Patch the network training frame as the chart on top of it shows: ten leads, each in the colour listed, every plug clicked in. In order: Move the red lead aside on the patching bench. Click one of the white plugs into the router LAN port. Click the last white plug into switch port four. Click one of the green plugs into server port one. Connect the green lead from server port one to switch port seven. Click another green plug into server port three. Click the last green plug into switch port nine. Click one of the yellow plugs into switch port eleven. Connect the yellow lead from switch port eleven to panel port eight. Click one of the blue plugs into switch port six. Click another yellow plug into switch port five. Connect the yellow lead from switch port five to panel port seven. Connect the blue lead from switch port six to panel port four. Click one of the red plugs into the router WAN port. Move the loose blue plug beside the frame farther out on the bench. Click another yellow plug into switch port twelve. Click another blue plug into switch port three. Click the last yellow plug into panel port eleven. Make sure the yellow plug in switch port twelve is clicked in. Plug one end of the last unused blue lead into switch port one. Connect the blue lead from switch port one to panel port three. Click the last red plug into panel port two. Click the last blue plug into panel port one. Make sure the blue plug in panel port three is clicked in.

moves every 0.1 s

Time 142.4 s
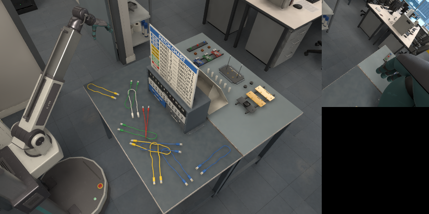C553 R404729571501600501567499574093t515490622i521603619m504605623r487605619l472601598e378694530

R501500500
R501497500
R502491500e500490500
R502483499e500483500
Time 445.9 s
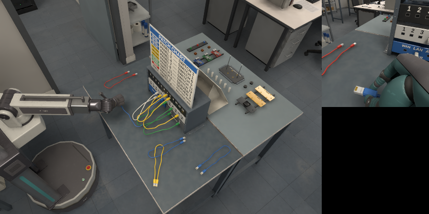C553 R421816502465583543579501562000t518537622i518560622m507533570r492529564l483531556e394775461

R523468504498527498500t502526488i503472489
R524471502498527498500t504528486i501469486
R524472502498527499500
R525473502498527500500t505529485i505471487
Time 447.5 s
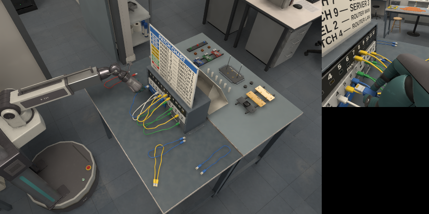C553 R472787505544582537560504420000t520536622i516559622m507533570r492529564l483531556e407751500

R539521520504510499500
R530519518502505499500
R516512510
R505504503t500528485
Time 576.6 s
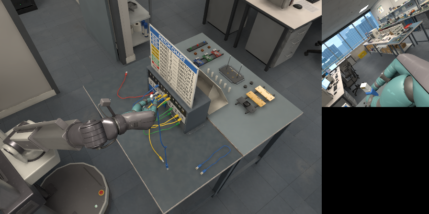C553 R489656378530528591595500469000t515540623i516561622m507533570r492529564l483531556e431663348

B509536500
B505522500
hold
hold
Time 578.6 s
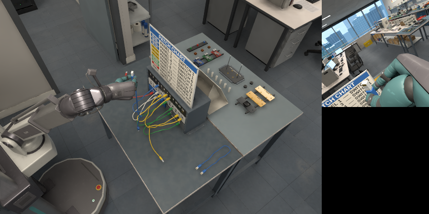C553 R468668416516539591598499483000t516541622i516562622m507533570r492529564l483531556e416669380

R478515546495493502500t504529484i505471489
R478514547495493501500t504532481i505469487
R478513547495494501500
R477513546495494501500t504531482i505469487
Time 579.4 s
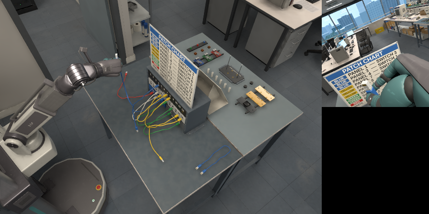C553 R446680456500551586600499501000t516541622i516561622m507533570r492529564l483531556e402676412

R476511546497494500500
R476511546497494500500
R476510546497494500500
R475510546497494500500
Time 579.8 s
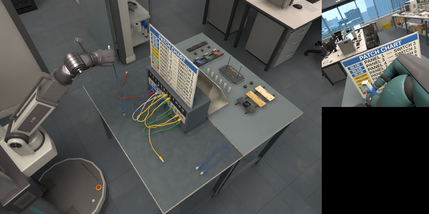C553 R435685476493555583600499509000t516541622i516561622m507533570r492529564l483531556e394679427

R475510546497494500500
R475509546497493500500
R474508546497493500500
R473507545497494500500
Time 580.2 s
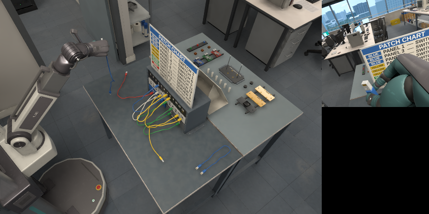C553 R423689496485559580598500519000t516541622i516561622m507533570r492529564l483531556e388681443

R473506544497494499500
R473505544497493499500
R472505545497493499500
R472505545497493499500
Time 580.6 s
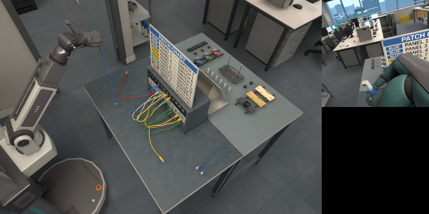C553 R411691512479562575596499527000t516541622i516561622m507533570r492529564l483531556e380682458

R472505545497493499500
R473506545497493499500
R473506544497494500500
R473505543497494500500
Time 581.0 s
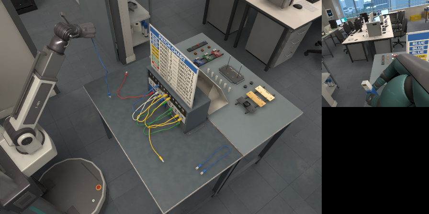C553 R396694534473567569593500537000t516541622i516561622m507533570r492529564l483531556e373682475

R476504539497494499500
R481504532498495499500
R490502518499497500500
hold
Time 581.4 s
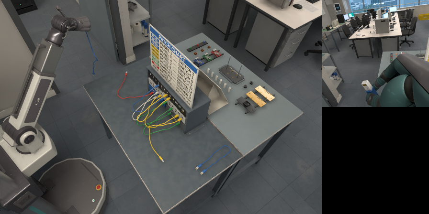C553 R387696547469570564590500544000t516541622i516561622m507533570r492529564l483531556e367681486

R503500500t502528485i505472489
Rt501520491i503480494l501500500
R502500500t500515493i502485496
hold
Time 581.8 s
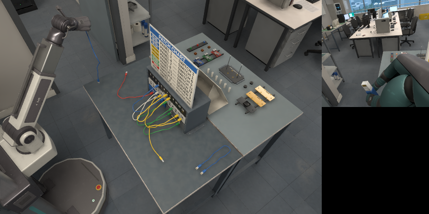C553 R387696547469570565590500544000t515540622i516561622m507533570r492529563l483531556e368681487

R502500499t501517493
R503500498i502487496
hold
hold
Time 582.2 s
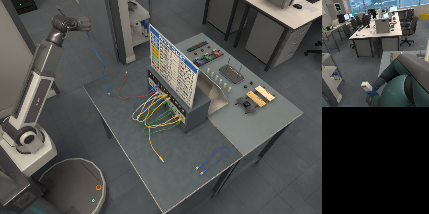C553 R387696547469570565590500544000t515541622i516562622m507533570r492529563l483531556e368681486

hold
hold
R502500500i502484496
hold
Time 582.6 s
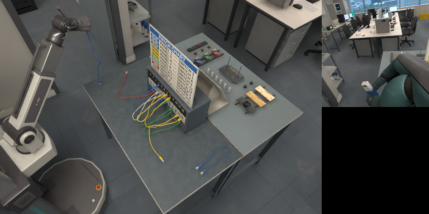C553 R387696547469570565590500544000t515541622i516562622m507533570r492529563l483531556e368681486

hold
hold
hold
hold
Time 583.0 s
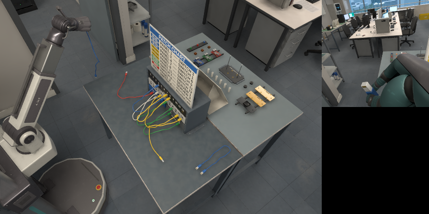C553 R387696547469570565590500544000t515540623i516561622m507533570r492529563l483531556e368681486

hold
hold
hold
hold
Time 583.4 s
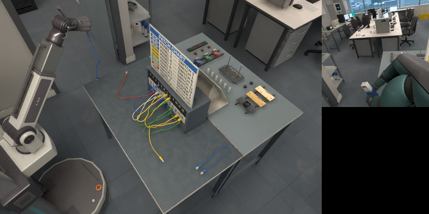C553 R387696547469570565590500544000t515540623i516561622m507533570r492529563l483531556e368681486

hold
hold
hold
hold
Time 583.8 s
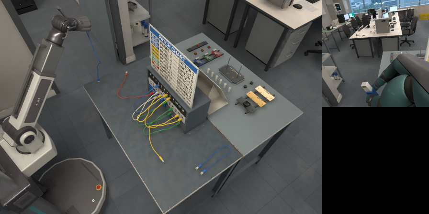C553 R387696547469570565590500544000t515540623i516561622m507533570r492529563l483531556e368681486

hold
hold
hold
hold
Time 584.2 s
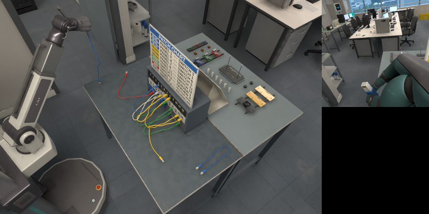C553 R387696547469570565590500544000t515540623i516561622m507533570r492529563l483531556e368681486

hold
hold
hold
hold
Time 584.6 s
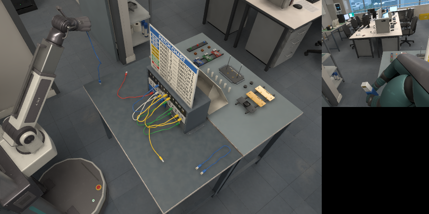C553 R387696547469570565590500544000t515540623i516561622m507533570r492529563l483531556e368681486

hold
hold
hold
hold
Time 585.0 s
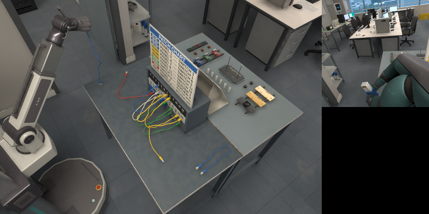C553 R387696547469570565590500544000t515540623i516561622m507533570r492529563l483531556e368681486

R504512494496501499500
R507525487492503497500
R509534482490504496500
R510539480489504495500t503521490i503483495l501500501
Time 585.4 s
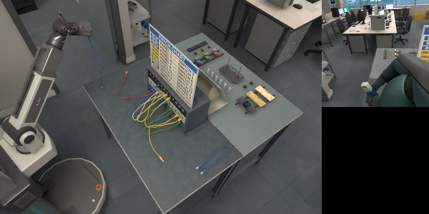C553 R390705542474577559592500540000t515540623i516561622m507533570r492529563l483531556e367686484

R511541479487504495500t503524488i503480493
R511541479487504495500t504526486i504477492
R510541479487504495500t504528485i505473490
R510541479487505495500t505530483i506470488
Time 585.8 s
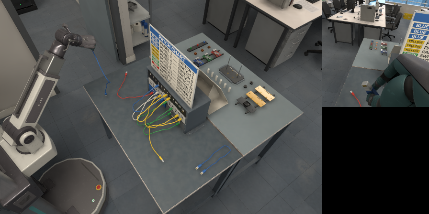C553 R394722533482586547594500535000t515541622i516562622m507533570r492529563l483531556e366698482

R512540479487505496500t505531482i506468487l500500501
R513540479487506497500
R513540478488507497500
R513540478488507497500
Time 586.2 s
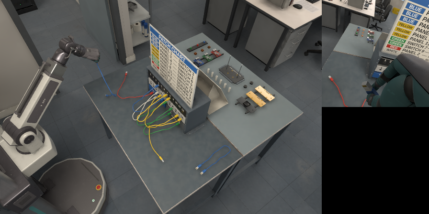C553 R399742522491595529597501526000t515541622i516561622m507533570r492529563l483531556e365710480

R514540478488507497500
R515540479488507498500
R515540479488507498500
R515540480488508498500
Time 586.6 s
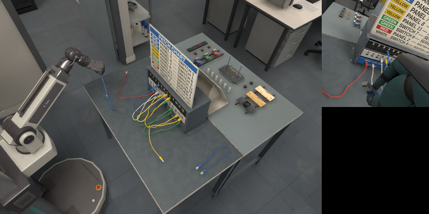C553 R405761511497599513599501516000t515541622i516561622m507533570r492529563l483531556e366723480

R517540486489510498500
R520541494491513498500
R522539509493516499500
R523535522495518500500
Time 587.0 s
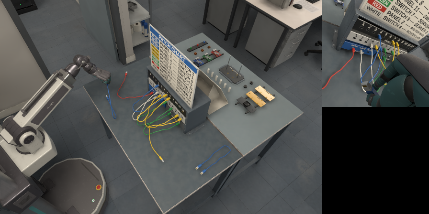C553 R413778508499600500600501496000t515541622i516561622m507533570r492529563l483531556e371736488

R524533528497519500500
R524533529498519500500
R523534529499516499500
R521535528499514500500
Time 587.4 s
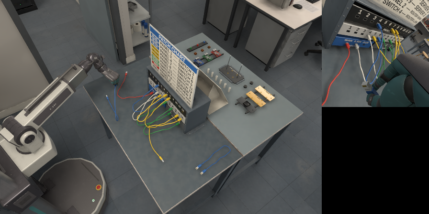C553 R423793521499600497595500469000t515541622i516561622m507533570r492529563l483531556e381748508

R519536527499511500500
R518537527499509500500
R517537526498508501500
R517537526498508501500
